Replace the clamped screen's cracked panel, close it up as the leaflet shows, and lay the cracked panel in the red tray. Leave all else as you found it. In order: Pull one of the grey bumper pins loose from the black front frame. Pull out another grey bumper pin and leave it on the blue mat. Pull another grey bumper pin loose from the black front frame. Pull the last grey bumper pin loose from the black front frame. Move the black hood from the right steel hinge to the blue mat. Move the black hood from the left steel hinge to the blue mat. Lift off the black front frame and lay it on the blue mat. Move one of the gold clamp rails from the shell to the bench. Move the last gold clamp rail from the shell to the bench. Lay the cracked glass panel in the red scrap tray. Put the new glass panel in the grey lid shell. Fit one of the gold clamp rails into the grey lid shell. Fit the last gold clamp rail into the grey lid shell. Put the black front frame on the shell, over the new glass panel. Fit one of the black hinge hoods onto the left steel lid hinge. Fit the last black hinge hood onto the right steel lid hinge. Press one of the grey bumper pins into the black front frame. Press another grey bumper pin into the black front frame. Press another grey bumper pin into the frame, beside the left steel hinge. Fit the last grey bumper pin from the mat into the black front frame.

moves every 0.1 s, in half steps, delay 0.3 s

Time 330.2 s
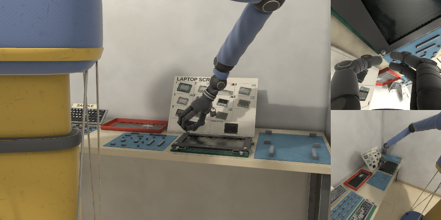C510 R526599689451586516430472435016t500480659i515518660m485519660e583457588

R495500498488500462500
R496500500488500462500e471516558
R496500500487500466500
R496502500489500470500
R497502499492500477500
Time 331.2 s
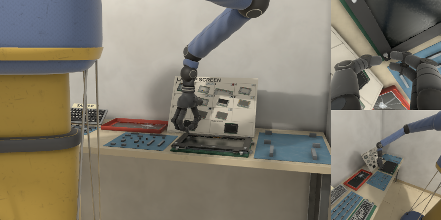C510 R526600689499600501422500437017t500480659i515519660m485519660e574461606

R499502498
R502508499
R502510499
R499508498
R497504497
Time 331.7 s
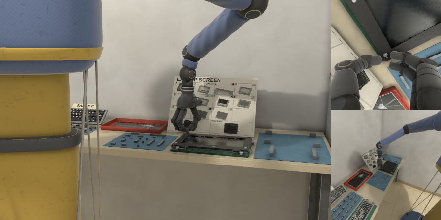C510 R526601689500600500422500437017t500480659i515519660m485519660e573462607

R498502496
R499502498
hold
hold
Rt500504500i500496500m500496500
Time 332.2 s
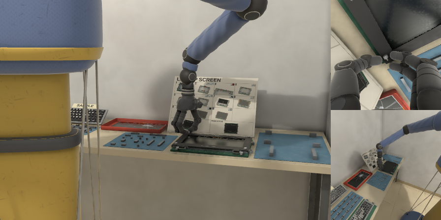C510 R527603689500600500422500437017t500480659i515519660m485519660e573463607

R499500498t500505500i500495500m500495500
Rt500505500m500495500
Rt500503500i500496500m500495500
Rt500503501i500496501m500496501
Ri500496501m500496501
Rt500498500i500501500m500495500
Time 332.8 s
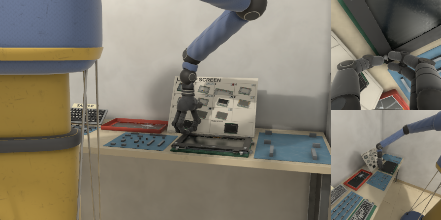C510 R527604689500600500422500437008t500485658i515514659m485515660e573463607

Rt500500499i500499499m500500499
Rt500502498i500498499m500500499
Rt500502499i500498500m500502500
Rm500500499
hold
